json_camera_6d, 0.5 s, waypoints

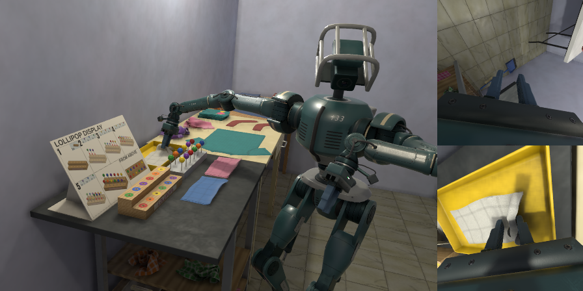R -286 5 1826, -31 95 3, 27 5 96, 26. L 309 180 1003, -47 87 -11, -56 -39 -73, 28. Base. Camera 659, 7 -94 -33
{"right": {"position": [-0.286, 0.005, 1.826], "rotation": [-0.913, -0.304, 0.271, 0.267, 0.055, 0.962], "gripper": 0.026}, "left": {"position": [0.309, 0.180, 1.003], "rotation": [0.683, 0.287, -0.672, -0.556, -0.392, -0.733], "gripper": 0.028}, "base": [0.000, 0.000, 0.000]}

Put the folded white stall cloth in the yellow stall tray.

{"right": {"position": [-0.280, -0.005, 1.838], "rotation": [-0.913, -0.306, 0.269, 0.264, 0.057, 0.963], "gripper": 0.042}, "left": {"position": [0.309, 0.180, 1.003], "rotation": [0.684, 0.285, -0.672, -0.557, -0.391, -0.733], "gripper": 0.028}, "base": [0.000, 0.000, 0.000]}
